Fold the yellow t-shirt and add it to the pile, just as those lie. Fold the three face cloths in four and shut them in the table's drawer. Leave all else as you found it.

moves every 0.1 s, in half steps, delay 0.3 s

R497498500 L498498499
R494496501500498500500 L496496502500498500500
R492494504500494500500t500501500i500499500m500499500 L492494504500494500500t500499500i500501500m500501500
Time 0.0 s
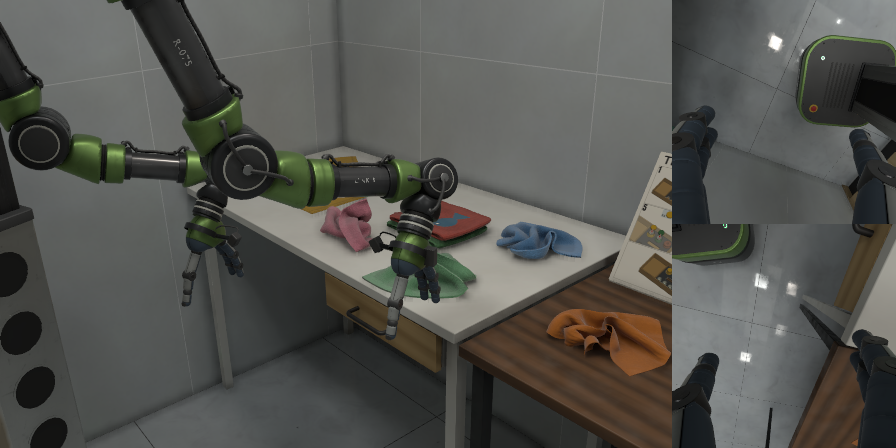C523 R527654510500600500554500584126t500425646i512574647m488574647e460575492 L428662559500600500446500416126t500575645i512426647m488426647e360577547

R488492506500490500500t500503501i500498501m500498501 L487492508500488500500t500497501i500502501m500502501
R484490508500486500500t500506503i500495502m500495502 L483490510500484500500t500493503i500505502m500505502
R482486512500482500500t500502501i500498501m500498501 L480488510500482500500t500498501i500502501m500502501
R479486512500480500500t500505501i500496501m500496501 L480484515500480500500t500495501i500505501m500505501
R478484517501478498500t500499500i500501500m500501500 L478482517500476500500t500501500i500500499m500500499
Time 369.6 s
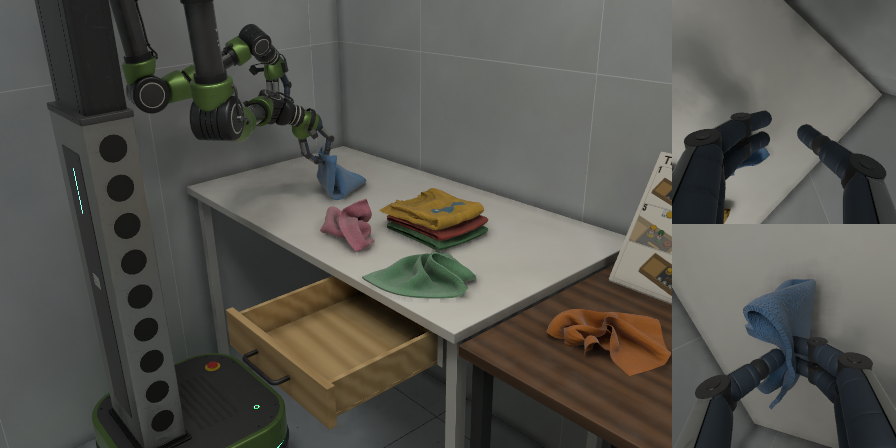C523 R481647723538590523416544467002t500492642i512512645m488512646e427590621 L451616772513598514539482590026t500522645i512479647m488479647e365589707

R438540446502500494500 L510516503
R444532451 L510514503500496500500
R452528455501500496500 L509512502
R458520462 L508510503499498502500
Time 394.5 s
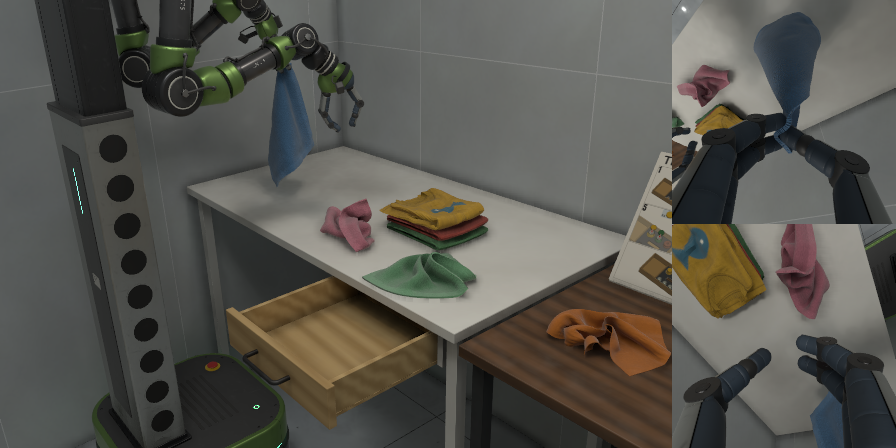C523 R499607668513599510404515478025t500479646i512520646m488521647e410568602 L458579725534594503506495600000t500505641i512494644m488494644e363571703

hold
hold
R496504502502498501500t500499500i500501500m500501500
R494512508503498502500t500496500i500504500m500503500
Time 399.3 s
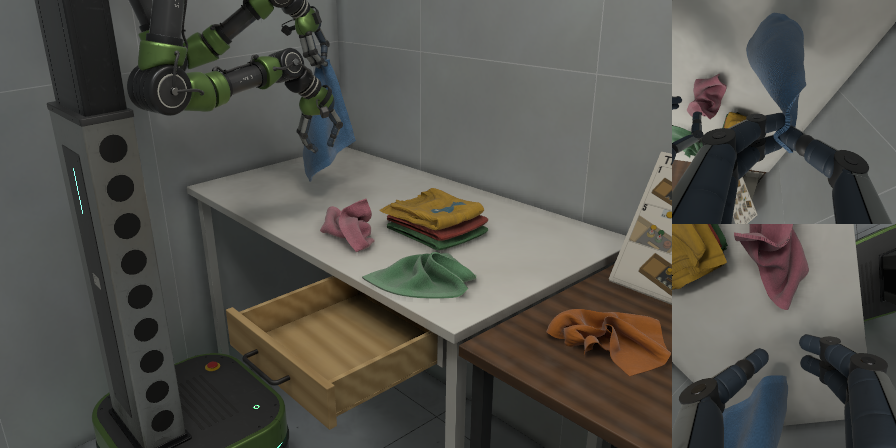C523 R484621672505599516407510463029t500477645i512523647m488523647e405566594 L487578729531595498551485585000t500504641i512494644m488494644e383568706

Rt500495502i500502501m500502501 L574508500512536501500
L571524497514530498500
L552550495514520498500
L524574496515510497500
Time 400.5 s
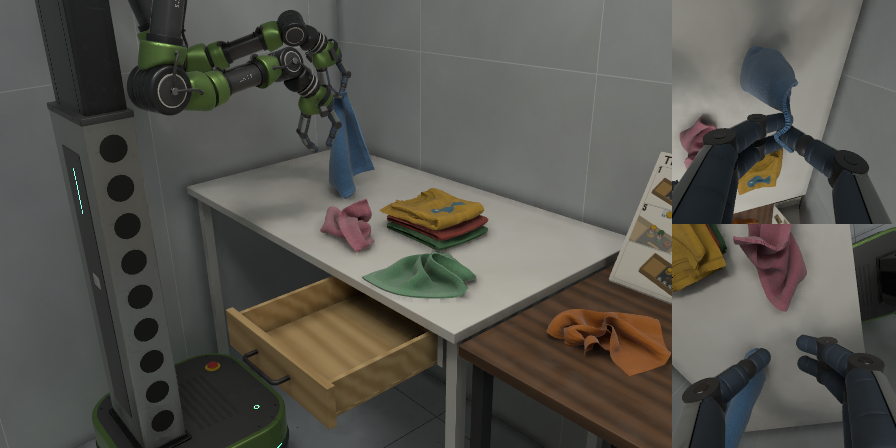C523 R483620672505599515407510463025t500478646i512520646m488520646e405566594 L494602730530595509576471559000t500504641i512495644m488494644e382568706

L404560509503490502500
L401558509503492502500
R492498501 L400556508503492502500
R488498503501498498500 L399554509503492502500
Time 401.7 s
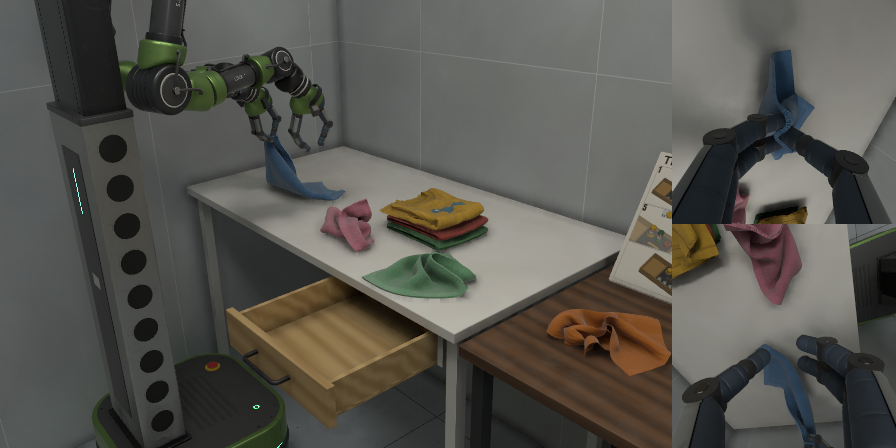C523 R477620674506599515409512460025t500478646i512520646m488520646e406565590 L442633735524595521566468568000t500504641i512494644m488494644e335568700

R470500512 L445520505503494500500
R473500512500496497500 L451518505503494500500
R477500510501496498500 L459514504
R484500508 L468512502503498500500
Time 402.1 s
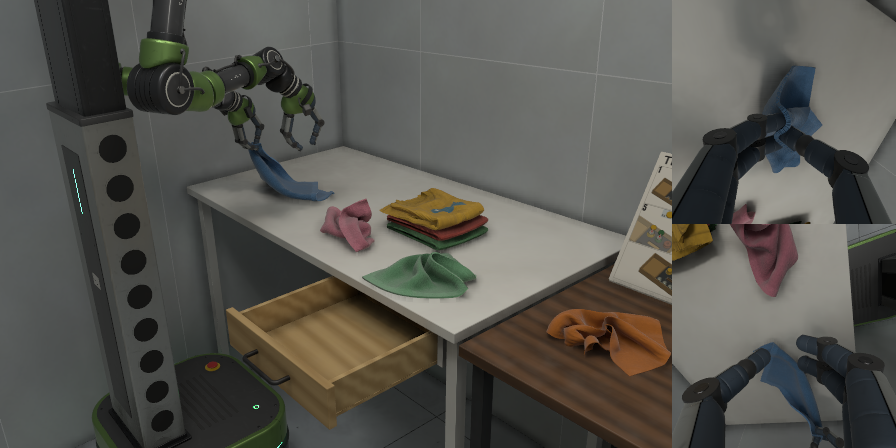C523 R472620677508599515411514457025t500478646i512520646m488520646e409564587 L429638737523594524563467570000t500504641i512494644m488494644e325565698

R489500504500498500500 L480506502
R496498502
hold
hold
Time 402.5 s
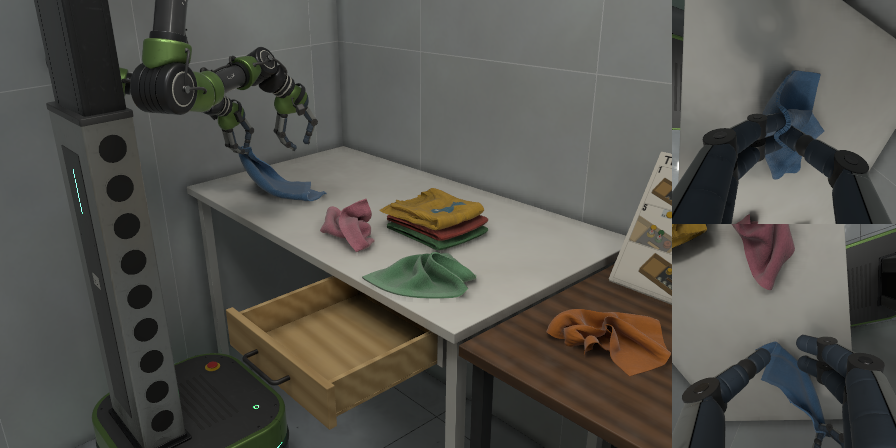C523 R468620679509598516412515455025t500478646i512520646m488520646e411564584 L422641737523594526561466571000t500504641i512494644m488494644e320563696

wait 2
L498500499
L491504495
L477510490
L466516488
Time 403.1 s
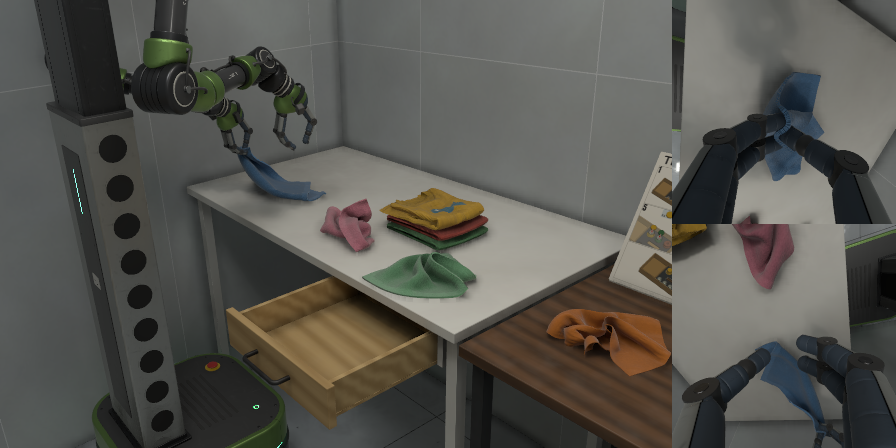C523 R468620679509598515412515455025t500478646i512520646m488520646e411564584 L421641738523594526561465571000t500504641i512494644m488494644e319562696

L460520486
L466516488
L479510491
hold
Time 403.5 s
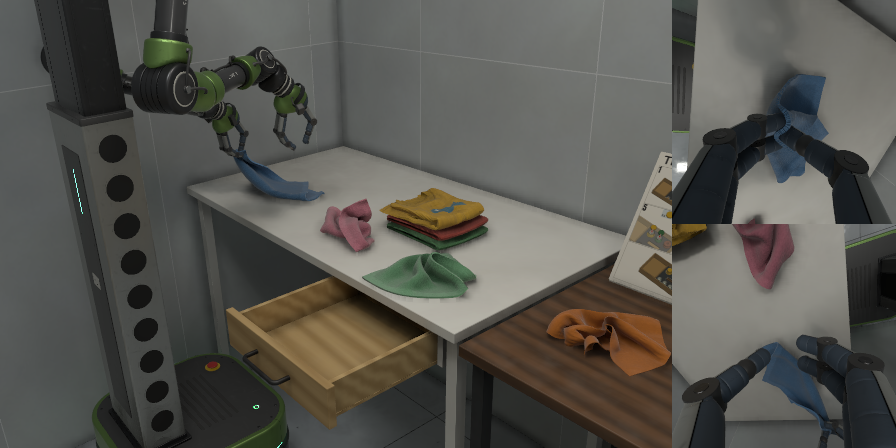C523 R468620679508598515412515455025t500478646i512520646m488520646e411564584 L417643736523594526561465571000t500504641i512494644m488494644e317561697

hold
hold
hold
hold
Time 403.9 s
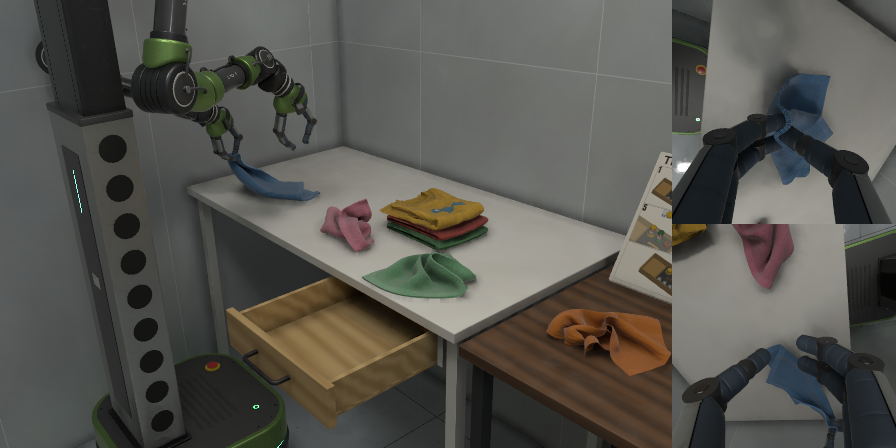C523 R468620679509598515412515455025t500478646i512520646m488520646e411564584 L414645735523594526561465571000t500504641i512494644m488494644e314560697

hold
L502500501
hold
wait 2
R500502500
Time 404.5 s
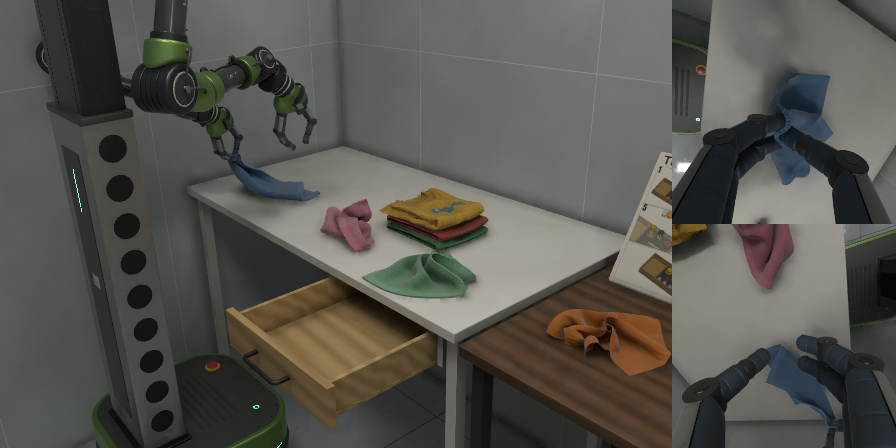C523 R468620679509598515412515455025t500478646i512520646m488520646e411564584 L414645735523594526561465571000t500504641i512494644m488494644e314560697

R500510500e498508499 L500508497e500508500
R500524500e498522499 L498522499e500524500
R498540499e498538499 L500540500e502540501
R498554499e498548499 L500554500e503550500
R500558500e500550500 L501560498e504554501
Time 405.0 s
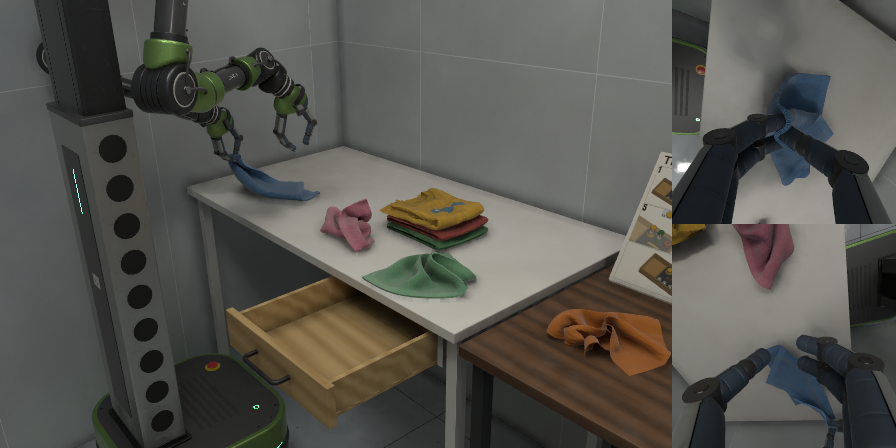C523 R468621679509598515412515455025t500478646i512520646m488520646e411564584 L414646735523594526561465571000t500504641i512494644m488494644e314560697

R500556500e500550500 L501556498e503552500
R500550500e500550500 L500552500e502550501
R500550500e498550499 L500550500e500550500
R500548500e498550499 L498548499e500550500
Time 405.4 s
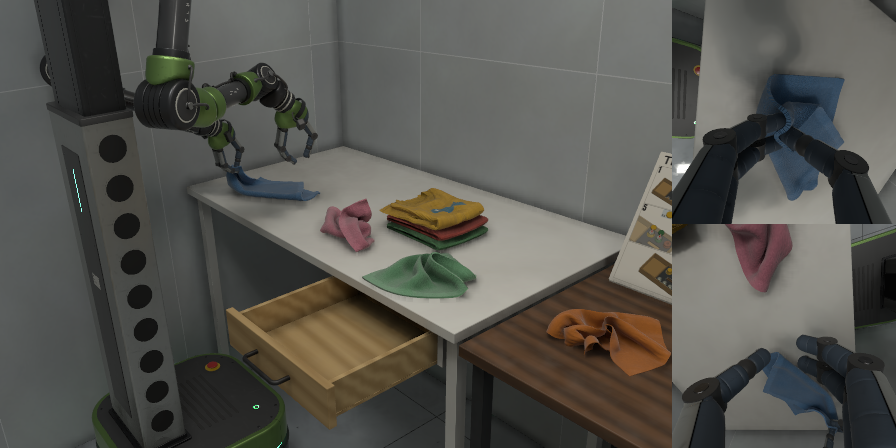C523 R468631679509598515412515455025t500478646i512520646m488520646e411572584 L414655735523594526561465571000t500504641i512494644m488494644e315568697

R500544500e498550499 L498544499e497548500
R500532500e498546499 L498532499e494544498
L500516500
hold
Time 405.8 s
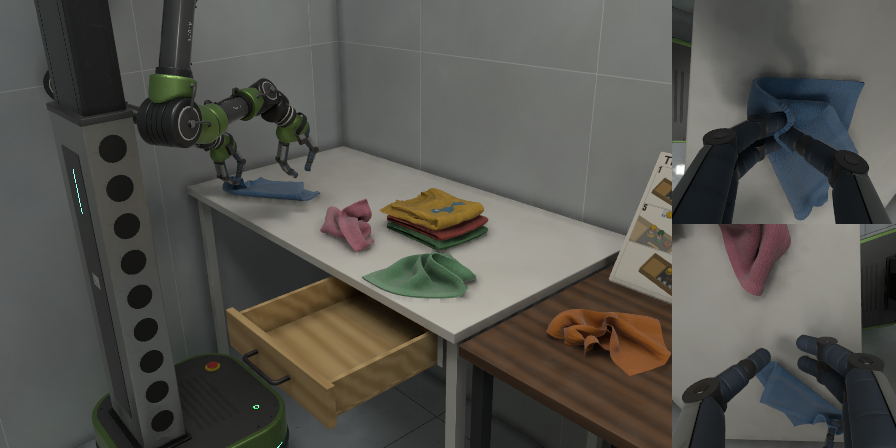C523 R468640679509598515412515455025t500478646i512520646m488520646e411581584 L414665735523594526561465571000t500504641i512494644m488494644e315578697

hold
hold
hold
L498504499
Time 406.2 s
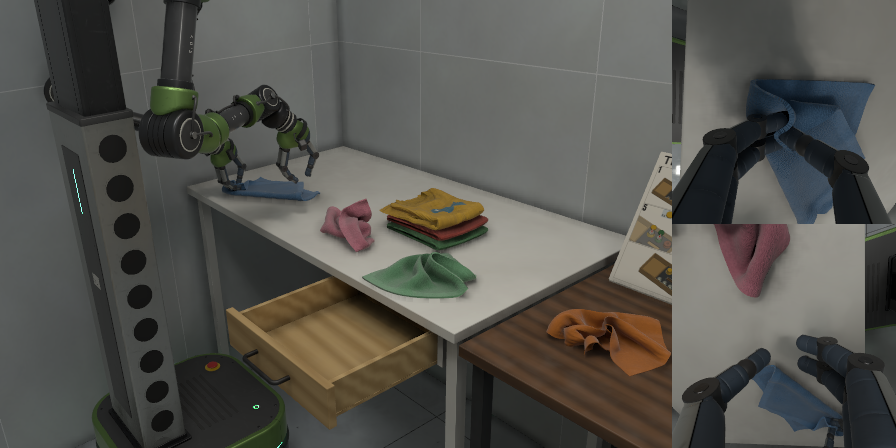C523 R468643679509598516412515455025t500478646i512520646m488520646e411587584 L414668735523594526561465571000t500504641i512494644m488494644e314583697

L497506498
L495504496499500502500t500491496i500508496m500508496
L495502496t500503501i500498500m500498500
Lt500513504i500489502m500490502
L497502498t500515504i500488502m500489502
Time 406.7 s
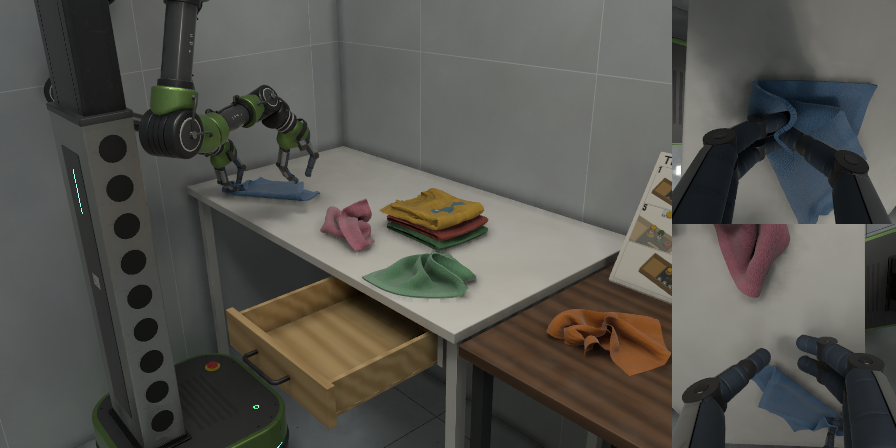C523 R468643679509598515412515455025t500478646i512520646m488520646e411587584 L414668735523594526561465571000t500504641i512494644m488494644e314583697

Lt500513504i500490502m500490502
Lt500505501i500496501m500495501
Lt500501500
Lt500502500i500497500m500495500
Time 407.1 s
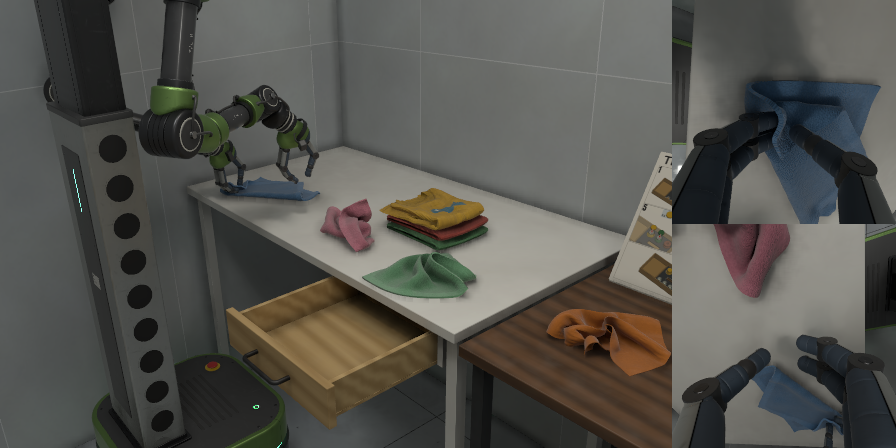C523 R468643679509598515412515455025t500478646i512520646m488520646e411587584 L413669734522594526561466571014t500516645i512485646m488486646e314583698

Li500496500
Lt500502500i500496500m500495500
Li500497500m500496501
L500500497t500503500i500494500m500494501
R502502507 Lt500503500m500494501
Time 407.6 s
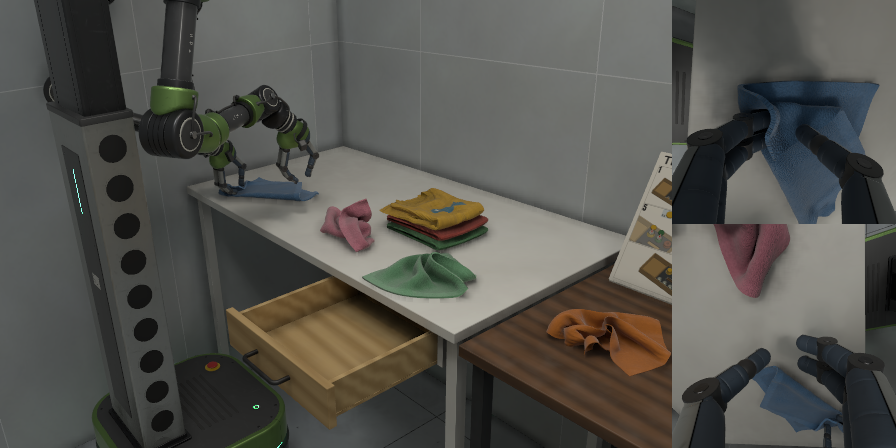C523 R468643679509598515412515455025t500478646i512520646m488520646e411587584 L413669734522594526561466571022t500520646i512481646m488481646e314583698

R503504515499500502500 Li500495501m500494501
R506508528498500503500 L498490499497500500500i500496501
R506512538496500505500 L499476502496500502500i500498501m500497500
R509516547496502505500 L499458504492500504500
R510518556496502505500 L501446508491500505500t500499500i500503500m500502500
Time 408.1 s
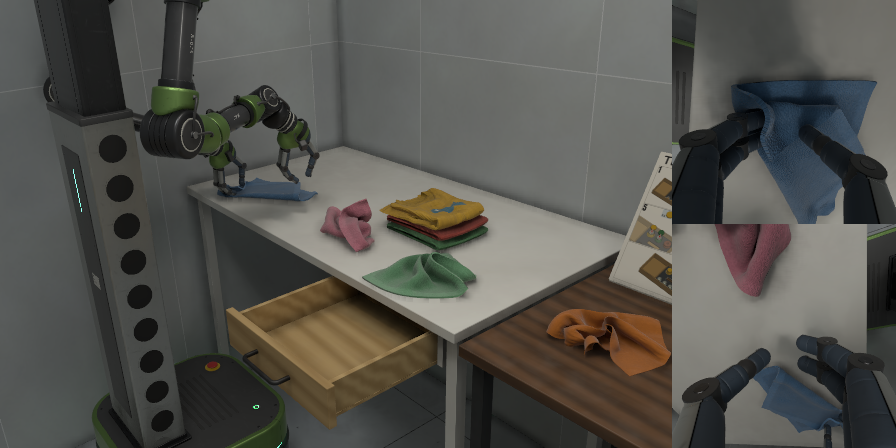C523 R468644680508598515412514455025t500478646i512520646m488520646e412588585 L413668734522594526561466571030t500524646i512476646m488476647e314583698

R511518560495502506500 L506444512488502506500t500496499i500503499m500504499
R513518561495502506500t500501500 L509450517485502506500t500499500i500504500m500503500
R513520561497502508500i500499500 L518458532484502508500t500497499i500503499m500502499
R513520561497502508500 L527466547484504510500t500494498i500505499m500504499
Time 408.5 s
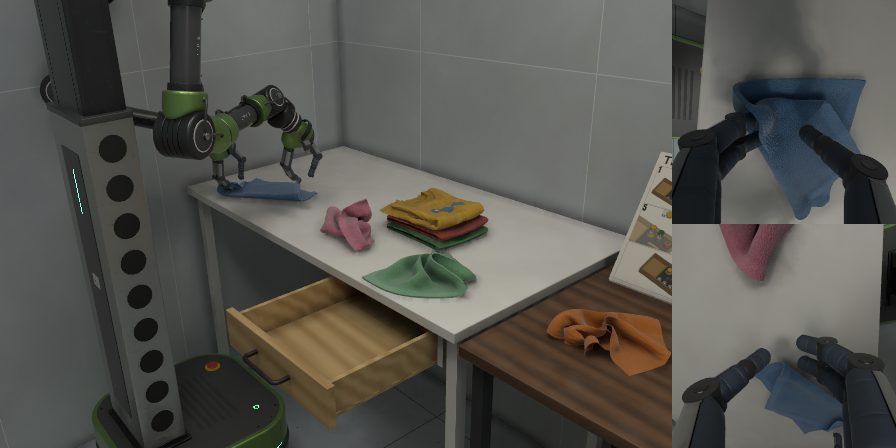C523 R470647688506599513411511455025t500478646i512520646m488520646e417591594 L413662734520596522562471573032t500524646i512475647m488474647e312582695

R512520563495502506500 L539472561484504510500t500499500i500501500m500501500
R512518563495502506500t500501500i500501500 L545478569484504510500t500497500i500503500m500503500
R512520563495502506500i500500501m500499500 L551484568484504510500t500503502i500500501m500501501
R513518561497502508500 L555490563484504510500t500503501
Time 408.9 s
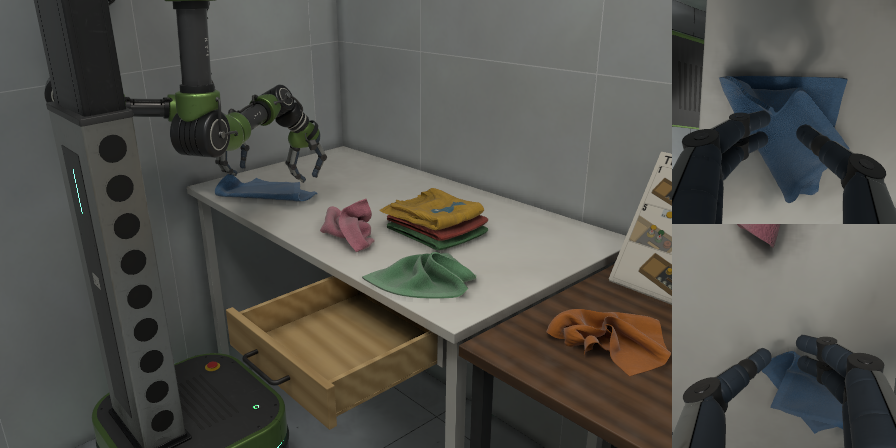C523 R472650699501599510410506456024t500479646i512520646m488520646e422593607 L416654739515598512564481574025t500520645i512479646m488478646e319584686

R511518560497502508500i500499500 L554502555486504512500i500499500
R510518559495502506500m500501500 L551512545487502510500
R509516553496502505500m500499501 L546524536490500510500
R508514545496502505500m500499500 L539530531491500508500
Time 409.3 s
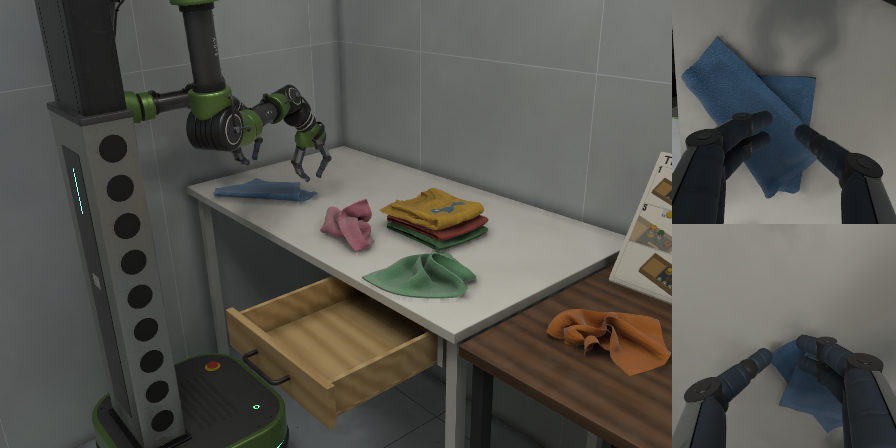C523 R474654711497600507410500457023t500480646i512520647m488520646e428594620 L425651751509600501567493574023t500520646i512480647m488480647e337590689

R506510535m500499500 L530528523492500507500
R503508525 L522522517493500505500
R502504514499500502500 L511514509498500503500
hold
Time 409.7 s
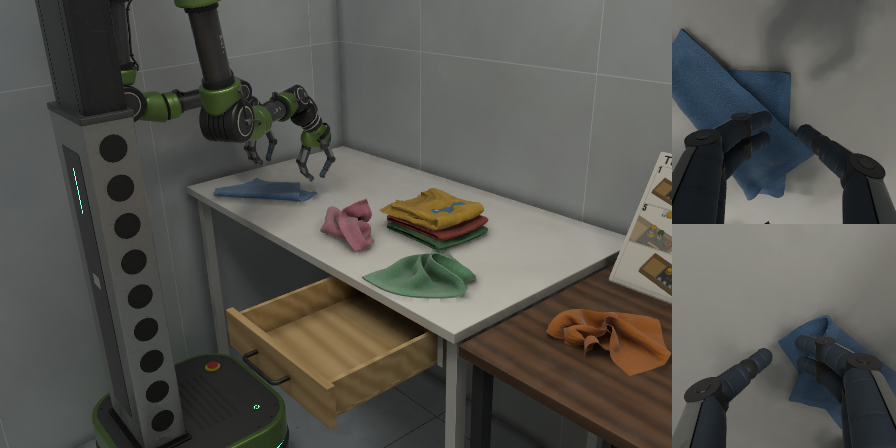C523 R476657721493600504409496458022t500480646i512519646m488519647e432593631 L433655759503600494567503574025t500522646i512480646m488480647e351593698

L501500498
hold
hold
hold
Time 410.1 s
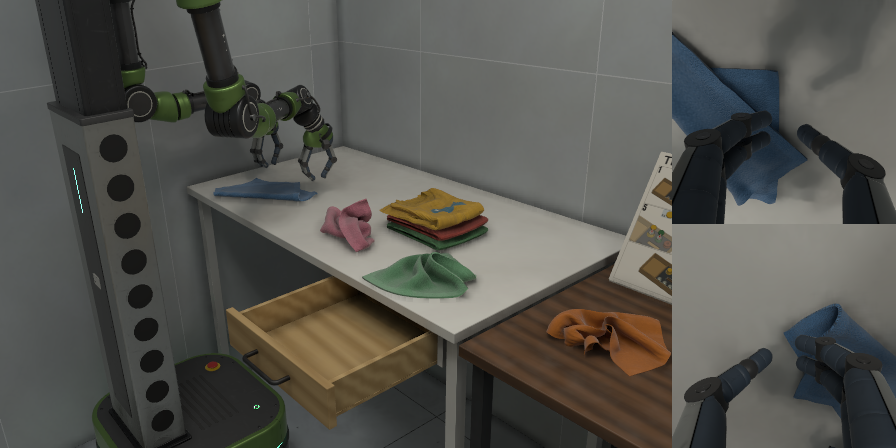C523 R477659725492600503409494459022t500480646i512519646m488519647e434592636 L436659761500600491567507574025t500522646i512480646m488480647e356594701

hold
R494498498500496500500 L491502498
R488500499501492498500 L484506495500498500500
R481504498501486498500 L473514492502496501500
R477510497500482500500 L466520491502494501500
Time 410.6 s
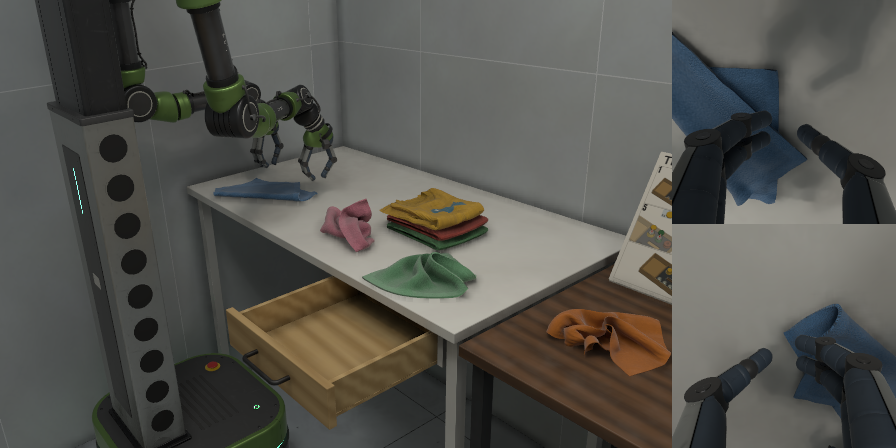C523 R477659725492600503409494458022t500480646i512519646m488519647e434592636 L436659761500600491567506574025t500522646i512480646m488480647e356594701

R477518497502480501500 L466524491502494501500
R478524498502478501500 L471526492502494501500
R481528498500478500500 L477528494502494501500
R486532499500478500500 L481530495502494501500
